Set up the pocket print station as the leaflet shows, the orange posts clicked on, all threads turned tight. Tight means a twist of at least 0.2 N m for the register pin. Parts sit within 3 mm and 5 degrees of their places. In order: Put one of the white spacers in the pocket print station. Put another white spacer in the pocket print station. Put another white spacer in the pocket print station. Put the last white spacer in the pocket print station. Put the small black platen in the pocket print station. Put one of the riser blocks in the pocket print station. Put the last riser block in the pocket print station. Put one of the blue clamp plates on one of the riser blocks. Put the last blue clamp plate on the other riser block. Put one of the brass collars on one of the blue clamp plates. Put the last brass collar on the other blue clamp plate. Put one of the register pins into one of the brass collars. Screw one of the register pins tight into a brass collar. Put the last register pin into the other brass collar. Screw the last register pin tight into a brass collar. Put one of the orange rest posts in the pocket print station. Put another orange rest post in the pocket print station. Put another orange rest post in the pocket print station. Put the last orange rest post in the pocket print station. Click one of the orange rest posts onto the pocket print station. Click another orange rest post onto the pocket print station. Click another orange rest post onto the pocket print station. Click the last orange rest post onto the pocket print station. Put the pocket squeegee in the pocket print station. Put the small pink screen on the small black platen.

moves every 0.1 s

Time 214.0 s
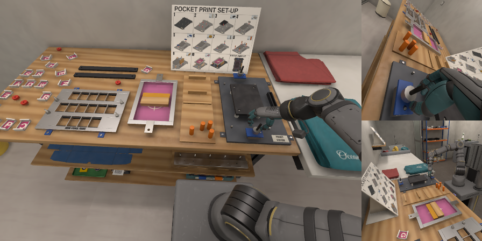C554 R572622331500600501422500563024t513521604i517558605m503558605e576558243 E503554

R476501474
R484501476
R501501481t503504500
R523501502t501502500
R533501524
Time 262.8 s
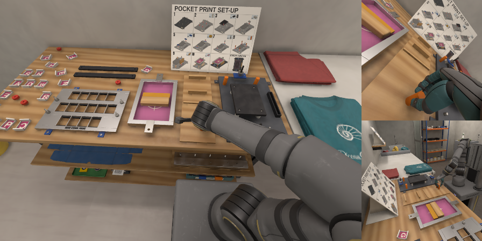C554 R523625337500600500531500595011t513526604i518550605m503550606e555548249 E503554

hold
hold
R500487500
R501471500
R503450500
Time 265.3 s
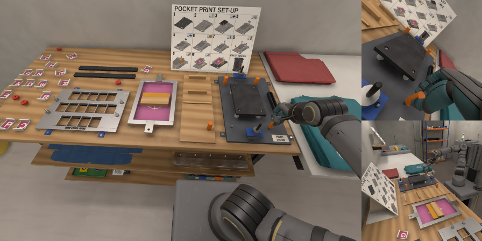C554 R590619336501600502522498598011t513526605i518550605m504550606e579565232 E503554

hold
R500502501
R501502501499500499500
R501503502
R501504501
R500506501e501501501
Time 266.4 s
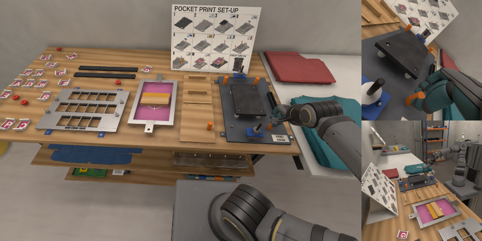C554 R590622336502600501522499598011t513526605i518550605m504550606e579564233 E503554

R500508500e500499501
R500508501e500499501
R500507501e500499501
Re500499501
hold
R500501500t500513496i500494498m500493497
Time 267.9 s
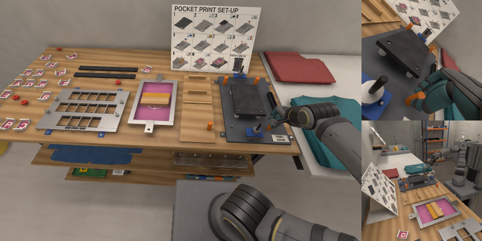C554 R590624337502600501522499598012t513525605i518550606m503550606e579564233 E503554

Rt500498500i500502500m500502500
Rt500498500i500503500m500503500
Rt500493500i500508500m500508500
Rt500495500
hold
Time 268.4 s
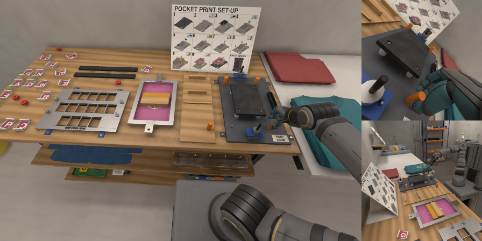C554 R590624337502600501522499598025t513520605i518557605m503558606e579564233 E503554

hold
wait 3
Ri499501500
R500496500
R500483500
R496468500500501500500
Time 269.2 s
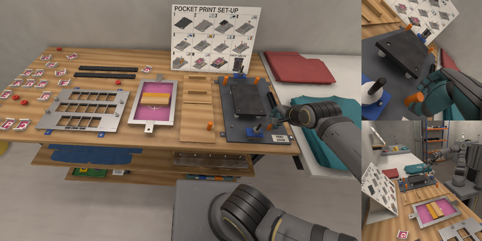C554 R590621336502600501522499598028t513519605i517560605m503560606e579564233 E503554

R486455501500502500500
R470454501500505500500e488493497
R450466501500508500500e481488500
R434481501500511501500e476483503
R424494503500513501500e471479509
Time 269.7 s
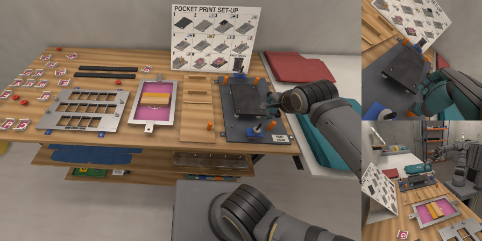C554 R575607337502600501530498595028t513519605i517560605m503560606e574561232 E503554

R421500504500514501500e471477515
R420502502500515501500e473479518
R420503499500515502500
R420503498500514502500
R425508498500513502500
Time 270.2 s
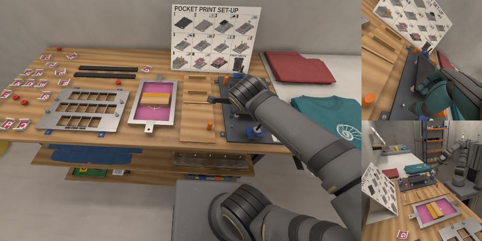C554 R545607337501600500548499588028t513519605i517560605m503560606e563553239 E503554

R437520499500510501500
R454531500500507501500
R473538500
R487534500
R496524500
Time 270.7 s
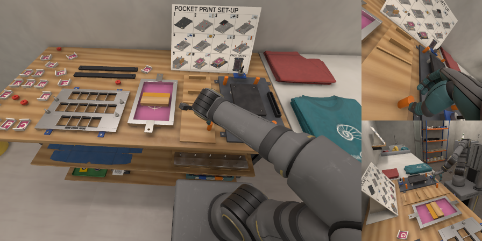C554 R530617337501600500555499584028t513519605i517560605m503560606e555548247 E503554

R499513500
hold
hold
hold
R501511500499500501500
R501519500
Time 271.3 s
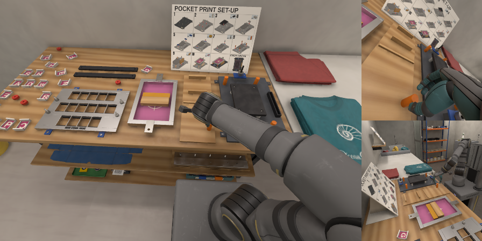C554 R530620337500600500555499584028t513519605i517560605m503560606e554548248 E503554

R501520500
hold
hold
hold
hold
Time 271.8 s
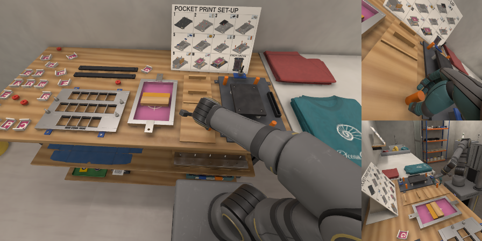C554 R530625337500600500555500584028t513519605i517560605m503560606e552547250 E503554

hold
Rt500507500i500495500m500494500
hold
Ri500494500m500494500
Rt500506500i500494500m500494500
Rt500506500i500494500m500494500
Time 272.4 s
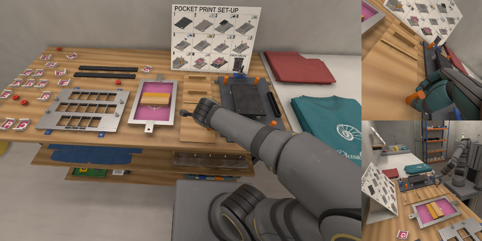C554 R530625337500600500555500584015t513525605i517554606m503553606e552547250 E503554

Rt500506500i500494500m500494500
Rt500504499i500497499m501498499
Rt501510497i500495498m501498498
Rt501515494i500492496m501496497
Rt501516494i500491497
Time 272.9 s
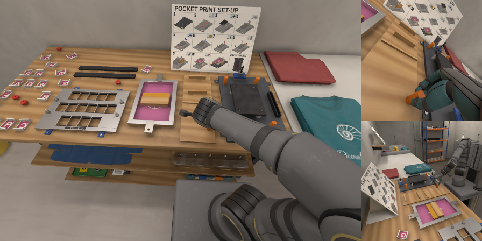C554 R530625337500600500555500584011t513528605i518551605m504551605e552547250 E503554

Rm500495498
Rt501514495i499491497
hold
hold
R503489501
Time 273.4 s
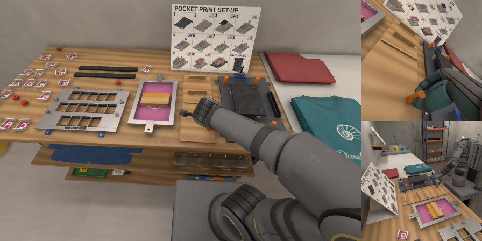C554 R530625337500600500555500584010t513528604i518551605m503551606e552547250 E503554

R508479502e511503492
R523476506501500499500
R540481508502500499500
R551489506503500499500
R554495500503500499500
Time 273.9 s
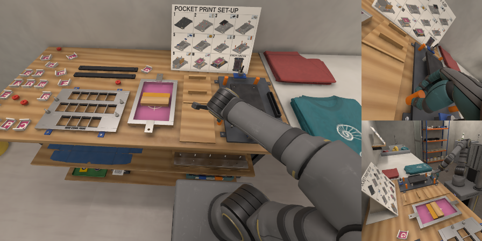C554 R539618339500600501555499584010t513528604i518551605m503551606e556549245 E503554

R546502498
R535508498
R522508499501500499500
hold
hold
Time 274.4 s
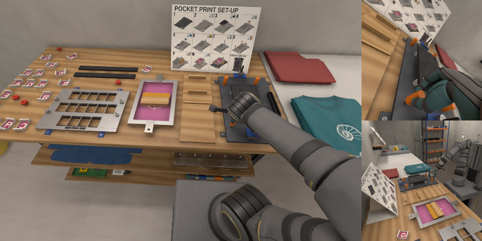C554 R552619338501600503555497584010t513528604i518551605m503551606e558551240 E503554

hold
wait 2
R500503501
R501505501
R501507501499500500500
R501507501
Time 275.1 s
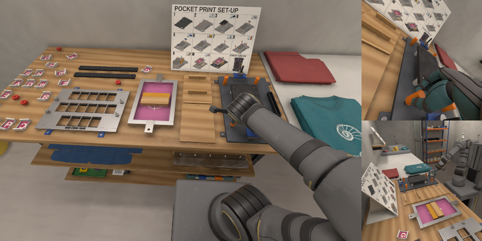C554 R553620338501600503555496584010t513528604i518551605m503551606e558551240 E503554

R500508501
R500508500
R500508500
R500508500
R500508500
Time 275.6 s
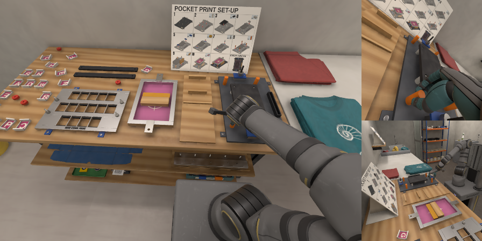C554 R553622338501600503555497584010t513528604i518551605m503551606e557550241 E503554

R500508501
R501507500
hold
R500504500
hold
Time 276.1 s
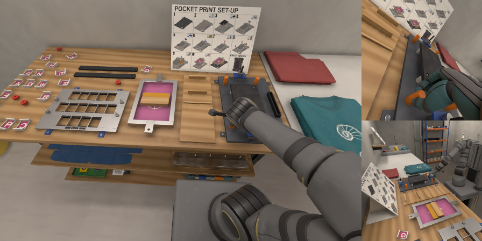C554 R553624338501600503555497584010t513528604i518551605m503551605e556550242 E503554

R500501500
hold
hold
Rt502513496m500494498
hold
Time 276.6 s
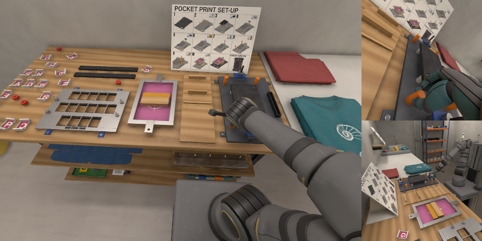C554 R553624338501600503555497584010t513528604i518551605m503551605e557550242 E503554

hold
Rt501510497i499493498m501496498
Rt500504499i500498499m500499499
Rt500499500i500501500m500501500
R500502501t500499500i500501500m500502500
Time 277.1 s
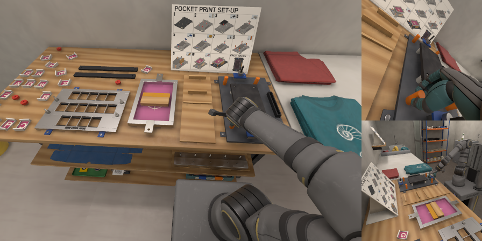C554 R553624338501600503555497584012t513527605i518552605m503551605e557550242 E503554

Rt500498500i500502500m500502500
Rt500498500i500502500m500503500
Rt500494500i500506500m500507500
Rt500495500i500505500m500505500
Ri500503500
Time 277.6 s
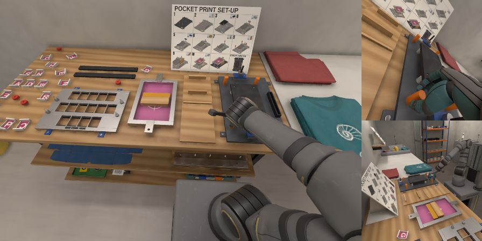C554 R553624338501600503555497584023t513522605i518558606m503557605e556550242 E503554

hold
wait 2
R500499500
R500490500
R500481500
R501481501498500501500
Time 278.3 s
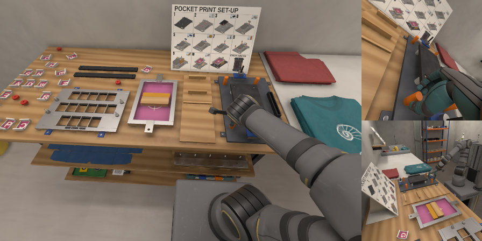C554 R553621338501600503555497584025t513520605i518558605m503558605e557550241 E503554

R502486502
R502493502497500501500
hold
hold
hold
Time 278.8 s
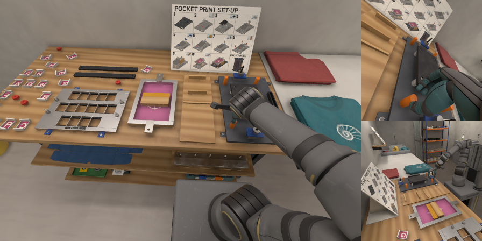C554 R553618338500600500555500584025t513520605i518558605m503558605e558551241 E503554

hold
Rt500504500i500497500m501497500
Rt500507500i500494500m501494500
hold
Rt500505500i500494500m500494500
Rt500505500i500494500m500494500
Rt500505500i500494500m500494500
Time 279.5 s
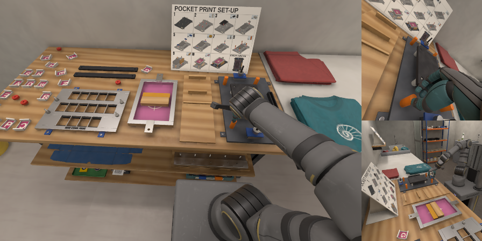C554 R553618338500600500555500584010t513528605i518551606m504550606e558551241 E503554

Rt500505500i500494500m500494500
Rt499505500i500494500m500494500
Rt499505500i500494500
Rt500503499i500496499m500498499
Rt501508498i499494498m500497499
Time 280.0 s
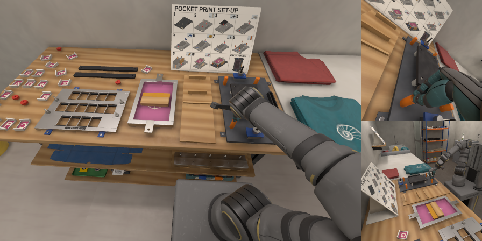C554 R553618338500600500555500584000t512534605i518543606m504543605e558551241 E503554

Rt501512496i499491497m500495498
Rt501505499i500496499m500498500
Rt501503499
Ri499498499
Rt501503499
hold
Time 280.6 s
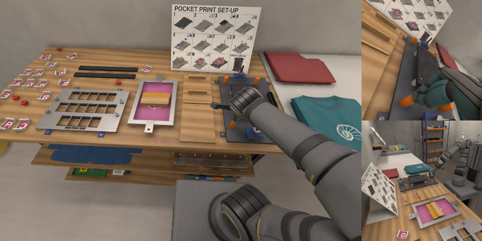C554 R553618338500600500555500584000t512534605i517541605m504541605e558551241 E503554

Rt500504499i500499500
hold
R500503500t501504499i501500500
R500505500500500501500
R500507500
R500508501t500503499
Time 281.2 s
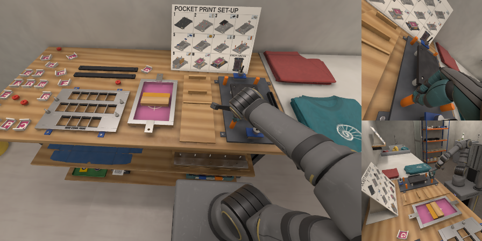C554 R553619338500600500555500584000t512534605i518542605m504541606e558551241 E503554

R500509501
R500511500t501508497i499495498m500498499
R501512500500500500500t501509497m500498499
R501514500t502510497i499495498
R501516500
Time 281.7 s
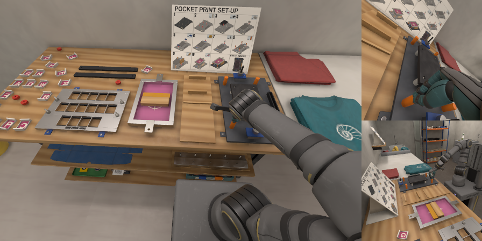C554 R553620339500600501554500584000t511533605i518539604m504539604e557550242 E503554

R501518500t502511497
R500502501t502513496i499496498m500499500
hold
R501502501t503515495i499495498m500498500
R501502500
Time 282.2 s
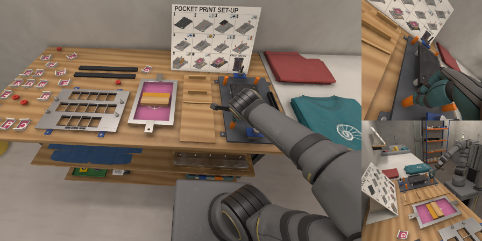C554 R553619339500600500554500584000t511533605i517538604m504539604e557550242 E503554

Rt503517494i499494497m500497499
hold
R501501500
R501497500
R501492500
R501491500t503515495i501493497
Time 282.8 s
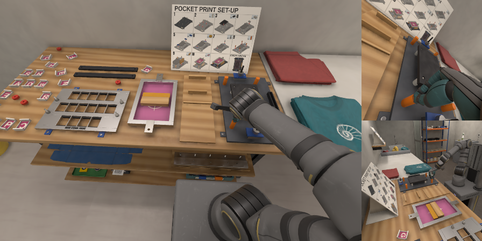C554 R553618338500600500554500584000t510535605i516540605m503540605e558551241 E503554

Rt503508497i502497499m501500499
Ri501497499
Rt503508497
Rt503513495i499493497m500497498
Rt503514494i499491496m500496498
hold
R503501500t502505498i500497499m500499500
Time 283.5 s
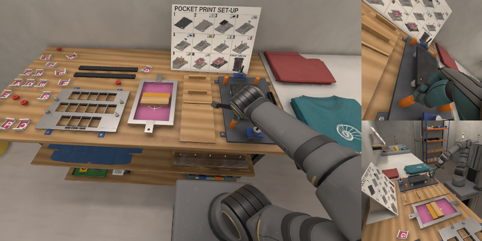C554 R553617338500600500554500584000t511537604i518541605m504541604e558551240 E503554

R517501500t501503499i500499499
R534501499t501503499m500499500
R555501501
R569501502i500498500e507503496
R575502499e509503497
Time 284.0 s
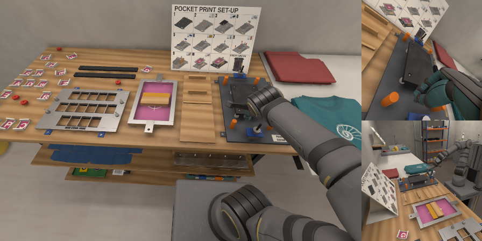C554 R563616338499600500554500584000t511536604i518542605m503542605e559552239 E503554

R573502494500500499500e511504496
R563504492e509504497
R550505493t501503499e507502500
R533505497t501502499i500499499e504501502
Re502500502
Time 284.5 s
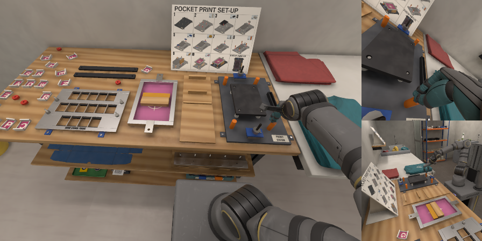C554 R589618337499600500554500584000t512535604i519542605m503541605e562553238 E503554

hold
hold
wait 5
Rt500504499
R500503500
R499506500
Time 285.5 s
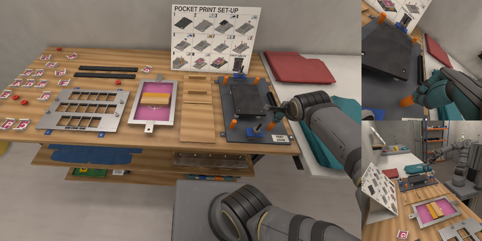C554 R591618337500600500554500584000t511534604i518540605m503541605e562553239 E503554

R499508500t501503499
R499509500i500502501
R500509500
R500511500t501506498i500499499m500499499
R500513500t502512495i499494497m500497498
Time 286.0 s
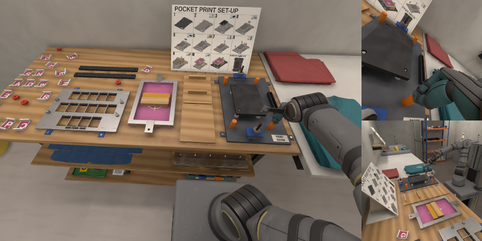C554 R591619337500600501554499584000t511535604i519541605m503541605e562553239 E503554

R500515500t502514494i499492496m500496498
R501517500t503514495
R501519501
R501502501
Rt504514496
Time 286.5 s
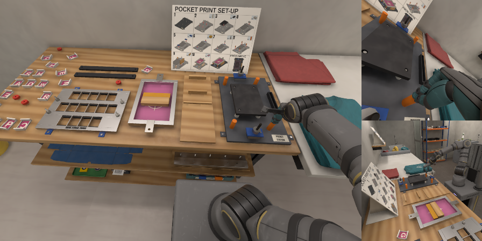C554 R590618334500600501555499584000t510536603i519537604m503541604e562551237 E503554

Rt503512497i498498499m501497499
Rt503509498i498499500m501498500
Rt503504499i499502501m501500500
Rt502502500i500503501
R501500500t502505499i500499500
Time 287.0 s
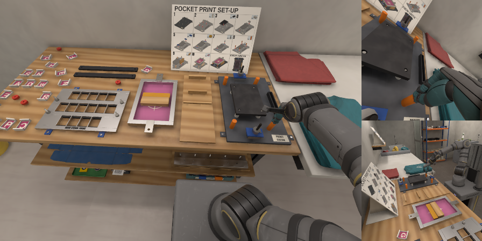C554 R590619336500600500554500584000t511536605i518541605m504542605e562553239 E503554

R501494500t502506498i499497499m500498499
R501492500t502505498i499498499m500498499
R500492500t502505498i499497499
Rt502506498i500497499
Rt503508498i500496499m500497499
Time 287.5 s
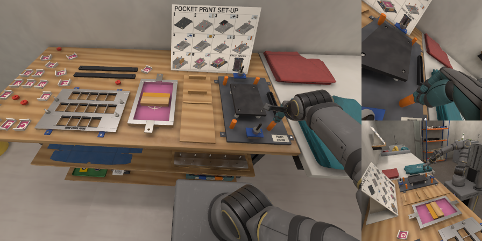C554 R591617336500600500554500584000t511536604i517541605m504542605e562553238 E503554

Rt503509497
Rt503507498
Rt502505499i499497499m500498499
Rt502502499i500499499m500499499
Rt501501500i501500500
Rt501501499
R501502504i500501500
R502501518499499500500t501501499
R502502534499498500500t501502499m500499500
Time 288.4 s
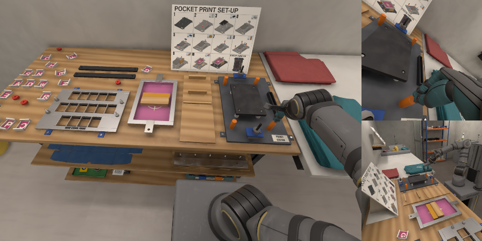C554 R591617337500600500554500584000t511535604i518540605m503542605e562553239 E503554

R503502545500497500500t501503499i500501500
R503502550500496500500t502504499i500501500
R503501551500496500500
R503499550501495499500e492494552
R503498547501495499500t501503499e506501541
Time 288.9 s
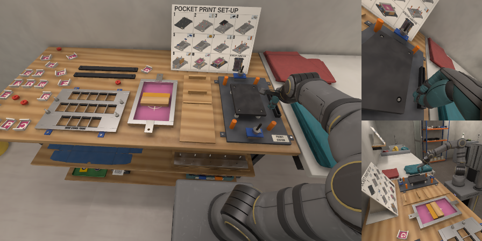C554 R591617353499600498551502586000t511535604i518540605m503542606e559548260 E503554

R503497544502495499500i501501500e524508531
R503500542501495499500e535514527
R503502546500495499500i501502500e542521530
R503503558500494500500
R503503571500493500500t501502499
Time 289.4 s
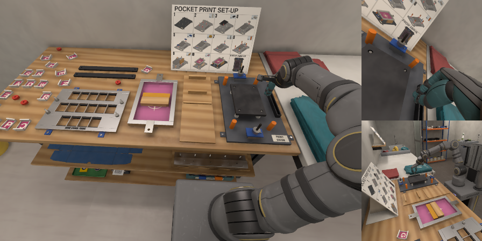C554 R593616372500600500544500590000t511535604i519540605m503542606e571553272 E503554

R504504577500492500500
R503506574500493499500t501503499
R502508561500495499500m500499499
R501509546500496499500
R501507528
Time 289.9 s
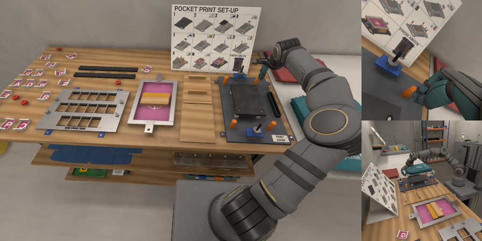C554 R594617398500600499536501593000t511535604i519540605m503542605e580569295 E503554

hold
hold
hold
hold
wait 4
R499502500
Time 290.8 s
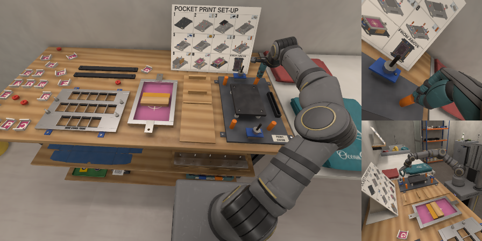C554 R594618401500600499535500594000t511535604i519540605m503542605e580572298 E503554

R499504499
R499506499501500501500
R500508499
R500508500
R500510500t501504499i500501500
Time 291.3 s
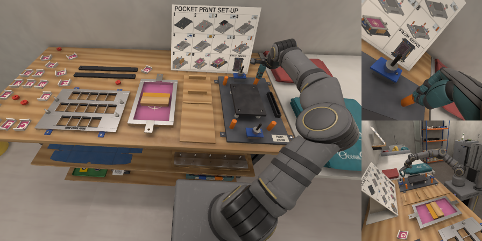C554 R594619401500600501535499594000t511535604i519540605m503542605e580572298 E503554

R500512500t502509497i499497499m501497499
R500514500t502513495i499495497m501496498
R500517500t503512496i499495498
R501519501t503512496
R501521501t503513495i498494497
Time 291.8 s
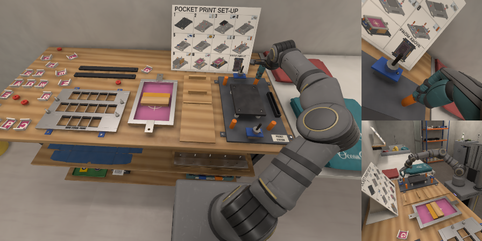C554 R594619402500600501535499594000t511538603i519539605m504541604e581572298 E503554

R500502502500500500500t503510497i498495498
R500502502499500500500t503513496i498493497
hold
R501503501t503510497i499494498m500496499
Rt503505498i500497499m500497499
Rt503504499i500498499m500498499
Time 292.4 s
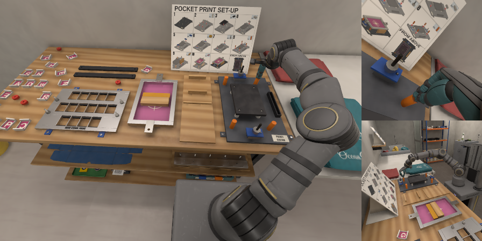C554 R594619401500600501535499594000t511537604i518540605m504542605e580572297 E503554

Rt503503499i500499499
R500499500
R500494500t502503499
R500492499t502504499
hold
hold
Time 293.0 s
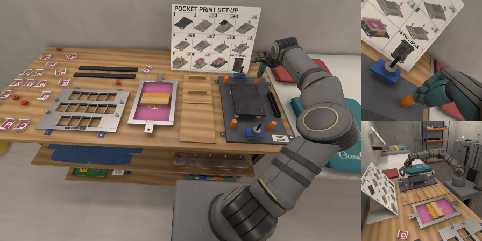C554 R594617401500600501535499594000t510536604i518540605m504542605e580571297 E503554

hold
Rt503504499
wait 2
Rt502503499i500501500m500499499
Rt502501500i500502501m500499500
hold
Rt502502499
